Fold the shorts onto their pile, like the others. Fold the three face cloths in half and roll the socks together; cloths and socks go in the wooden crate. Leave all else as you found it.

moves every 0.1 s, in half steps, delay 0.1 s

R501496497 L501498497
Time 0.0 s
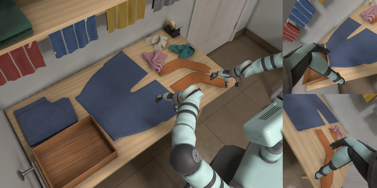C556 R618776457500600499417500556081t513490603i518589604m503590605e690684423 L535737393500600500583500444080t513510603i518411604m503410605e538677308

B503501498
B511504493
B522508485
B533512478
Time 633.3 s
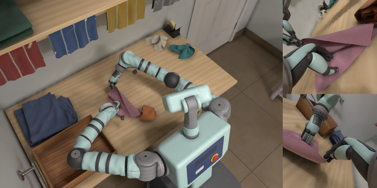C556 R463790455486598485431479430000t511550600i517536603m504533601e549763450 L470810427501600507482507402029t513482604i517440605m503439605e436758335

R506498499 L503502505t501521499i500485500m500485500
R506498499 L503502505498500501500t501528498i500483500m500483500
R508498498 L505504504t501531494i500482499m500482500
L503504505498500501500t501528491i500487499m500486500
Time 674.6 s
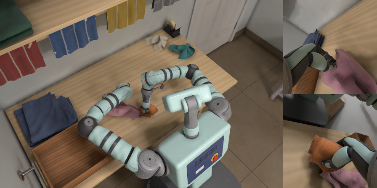C556 R513795422502599510478511403017t513520605i517550605m503549606e579767469 L458798432498600500598502480000t512470605i518458605m504458606e447738363

R502468499 L502472499
R501460497 L501464497
R501456497 L501458497
R501450497 L500454500
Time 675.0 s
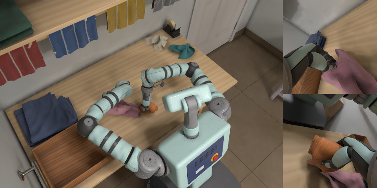C556 R513789421502599510478511403017t513520605i517550605m503549606e578763469 L458792432498600500598502480000t512470605i518458605m504458606e447735363

R502446499 L500452500
R502446499 L499452498
R502446499 L501450497
R502450499 L502452499
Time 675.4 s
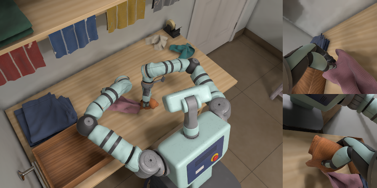C556 R513778422502599510478511403017t513520605i517550605m503549606e577754469 L458782432498600500598502480000t512470605i518458605m504458606e448730361

R503454496 L502458499
R501458497 L502464499
R502466499 L500468500
R502480499 L501480497
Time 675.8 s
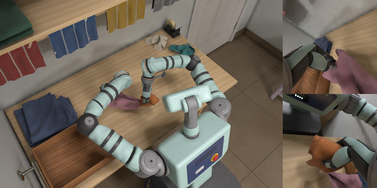C556 R513768421502599510478511403017t513520605i517550605m503549606e576747468 L458773433498600500598502480000t512470605i518458605m504458606e449725360

hold
hold
hold
hold
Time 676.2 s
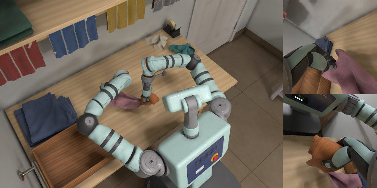C556 R513767422502599510478511403017t513520605i517550605m503549606e576745468 L458772432498600500598502480000t512470605i518458605m504458606e450724360

L502498499500502500500
hold
L502496499500500500500
hold
hold
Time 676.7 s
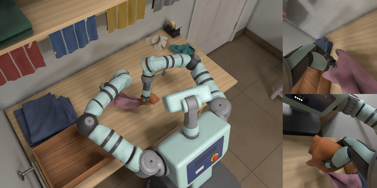C556 R513767421502599510478511403017t513520605i517550605m503549606e576745468 L458772433498600500598502480000t512470605i518458605m504458606e449724360

hold
R501486497504500500500 L501484497
R501476497506500499500 L501472497
R501472497508500498500 L503468496
R501474497508500498500 L504472498
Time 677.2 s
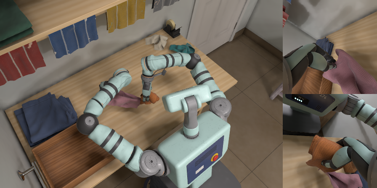C556 R513764422503599513478514403017t513520605i517550605m503549606e575743468 L458769432498600500598502479000t512470605i518458605m504458606e450722359

R501482497506500499500 L502482499
L502492499
hold
hold
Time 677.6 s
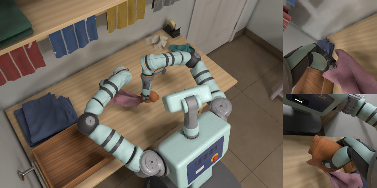C556 R513761421504598517478518404017t513520605i517550605m503549606e574739466 L458766433498600500598502480000t512470605i518458605m504458606e451721359

hold
B500500507
B499500519
B498500533
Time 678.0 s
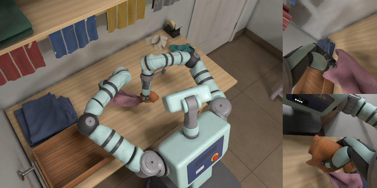C556 R512761421503598517480517404017t513520605i517550605m503549606e573739466 L456766431498600500598502481000t512470605i518458605m504458606e451721358

B498500546
B497500556
B496500564
B496499569
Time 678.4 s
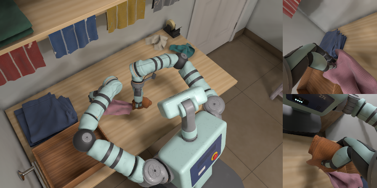C556 R501761409501598517495517402017t513520605i517550605m503549606e557739464 L445766411498600500600502496000t512470605i518458605m504458606e450721340

B497499571
B497500569
B497500565
B497500557
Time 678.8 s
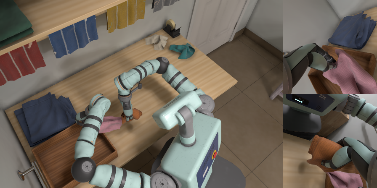C556 R488761390497598517516518403017t513520605i517550605m503549606e532739456 L433766380498600500598502518000t512470605i518458605m504458606e454721312

B497500547
B498500535
B499500520
R502498504
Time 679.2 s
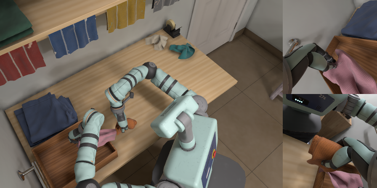C556 R483761377495598517529518406017t513520605i517550605m503549606e515739447 L430766359498600500595502530000t512470605i518458605m504458606e460721293

hold
hold
L504496498
hold
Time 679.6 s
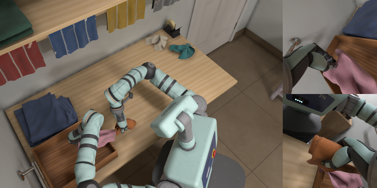C556 R483761377495598517529517406017t513520605i517550605m503549606e514739446 L430766359498600499595502531000t512470605i518458605m504458606e460721292

hold
hold
hold
hold
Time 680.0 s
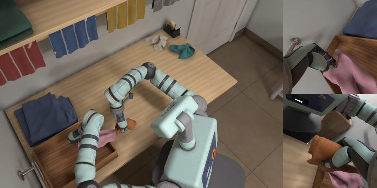C556 R483761377495598517529518406017t513520605i517550605m503549606e514739447 L430766359498600499595502531000t512470605i518458605m504458606e460721292

hold
hold
hold
R488498499503498501500 L490496494499498503500
R472498499503494501500 L476496488499494503500
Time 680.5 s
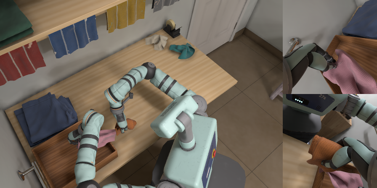C556 R483761377495598517529518406017t513520605i517550605m503549606e514739447 L430766359498600499595502531000t512470605i518458605m504458606e460721292

R462498497504494503500 L466498486499492503500
R457498495506494503500 L463498485499492503500
R455496496506492503500 L459498483498492505500
R451498496506490503500 L457498482498490505500
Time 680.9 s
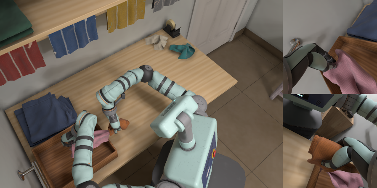C556 R473762377493598520534522408017t513520605i517550605m503549606e511738441 L421766356496600498593504536000t512470605i518458605m504458606e460722291

R446498496506490503500 L454498481498488505500
R444500497506490503500 L452498482498488505500
R440500497507490505500 L450498481497488506500
R436502498507488505500 L447500480496488509500
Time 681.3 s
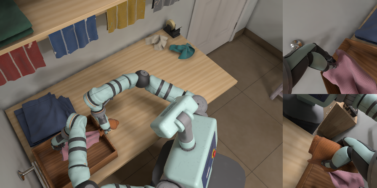C556 R460762376490597524540526412017t513520605i517550605m503549606e506736431 L410766352493600496589508545000t512470605i518458605m504458606e459725292

R431506498507486505500 L444506479496488509500
R433510497508486507500 L447510480496486509500
R452516498507488505500 L461514486496488509500
R473520500505490504500 L477516494496490509500
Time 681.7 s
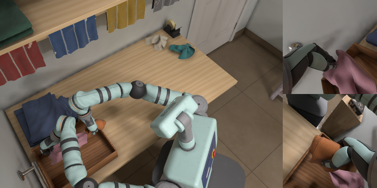C556 R445765376485595528548532418017t513520605i517550605m503549606e501735414 L397769347488599492584514553000t512470605i518458605m504458606e457729296

R490528503503494505500 L489524501
R498538505502496504500 L496534505499498503500
R500544504 L498542505
R501548502 L499546503500498500500
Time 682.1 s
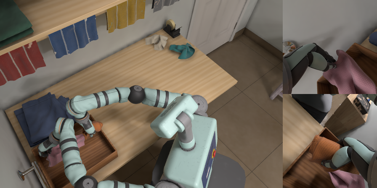C556 R442772376482594529551534421017t513520605i517550605m503549606e500739409 L394776347485598490581518556000t512470605i518458605m504458606e456732298

R503546501 L501544502
R504540500 L503538501
R505522502500498500500 L505520502
R505504502
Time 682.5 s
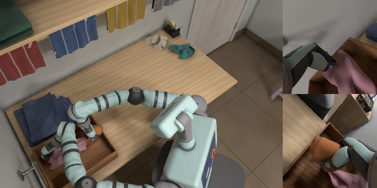C556 R441783376482594529551534421017t513520605i517550605m503549606e499746412 L393786348486598490581517556000t512470605i518458605m504458606e455738299

hold
hold
hold
hold
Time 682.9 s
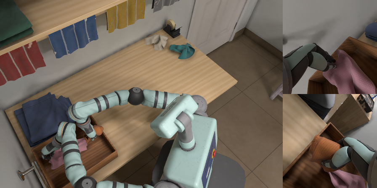C556 R441783376482594529552534421017t513520605i517550605m503549606e499747412 L393786348486598490581517556000t512470605i518458605m504458606e455738299

hold
R505496502
hold
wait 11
R503504496497500504500 L501506497
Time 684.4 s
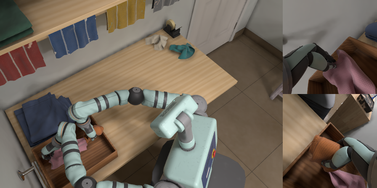C556 R441783376482594529552534421017t513520605i517550605m503549606e499747412 L393786348486598490581517556000t512470605i518458605m504458606e455738299

R499512494495500507500 L500516496499500503500
R497518495493500508500 L498520496498502505500
R498520496493500508500 L499522498498502505500
R497522504495502507500 L501522502497504504500
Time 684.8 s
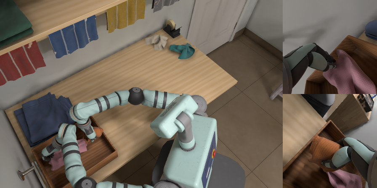C556 R440786375478594525550533420017t513520605i517550605m503549606e499750414 L392789347484598489581519556000t512470605i518458605m504458606e454740299

R496526509494502505500 L503522505497504504500
R492528515494502505500 L499522507496504505500
R491528521494500505500 L497522508496504505500
R491528521494500505500 L497522508497502504500
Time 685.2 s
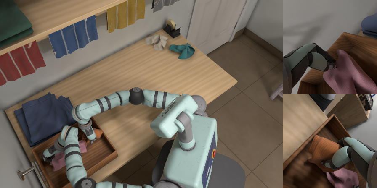C556 R438792376474594522548532418017t513520605i517550605m503549606e500755417 L392795348481597488582523553000t512470605i518458605m504458606e454743300

R490526519493502504500 L497522508498502505500
R490524519495502503500 L497520508
R491524518496502502500 L497520508499500503500
R492520515496502502500 L497518508
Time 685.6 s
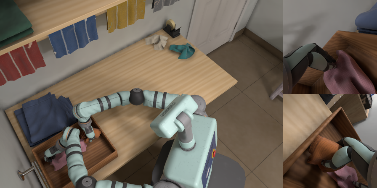C556 R435799381471594517546529416017t513520605i517550605m503549606e500760420 L390801349478597486582526551000t512470605i518458605m504458606e453747302

R492518515496502502500 L499516507499500503500
R494514514497502499500 L498512505
R495512512 L498510505
R499506507500502500500 L502504504
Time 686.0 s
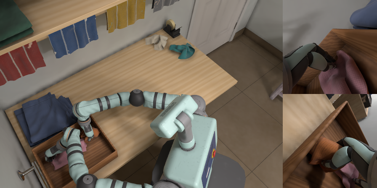C556 R432804384472595515545527415017t513520605i517550605m503549606e500762419 L389805351476596486581528551000t512470605i518458605m504458606e454750305

hold
hold
hold
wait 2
R503498501 L501498502
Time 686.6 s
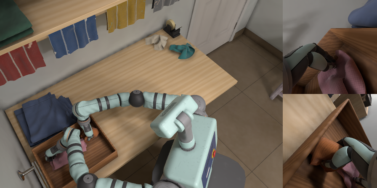C556 R432805385472595515544527414017t513520605i517550605m503549606e500763419 L389806352476596486581528551000t512470605i518458605m504458606e454751306

R501500502 L501502502
R501502502 L502502504499500498500
R503502501497500499500 L500502504
R504500500
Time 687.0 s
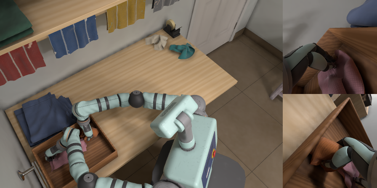C556 R431806385472595515544527414017t513520605i517550605m503549606e500763418 L388807352477596485581527551000t512470605i518458605m504458606e454752307

R504498500
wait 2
Rt499499500i501502501m500503500
Rt499487502i501517503m500518503
Rt499474500i500534501m500535501
